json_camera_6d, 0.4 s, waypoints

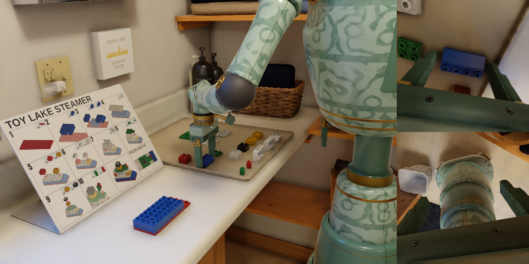R 498 34 1350, 5 94 34, 99 -8 10, 110. L 24 83 1242, 5 94 34, -47 32 -82, 80. Base. Camera 522, -5 -94 -34
{"right": {"position": [0.498, 0.034, 1.350], "rotation": [-0.121, -0.328, 0.937, 0.992, -0.083, 0.099], "gripper": 0.110}, "left": {"position": [0.024, 0.083, 1.242], "rotation": [0.881, 0.115, -0.458, -0.470, 0.319, -0.823], "gripper": 0.080}, "base": [0.000, 0.000, 0.000]}

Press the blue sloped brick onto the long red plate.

{"right": {"position": [0.498, 0.034, 1.350], "rotation": [-0.121, -0.328, 0.937, 0.992, -0.083, 0.099], "gripper": 0.110}, "left": {"position": [0.024, 0.087, 1.243], "rotation": [0.882, 0.117, -0.457, -0.470, 0.319, -0.823], "gripper": 0.080}, "base": [0.000, 0.000, 0.000]}
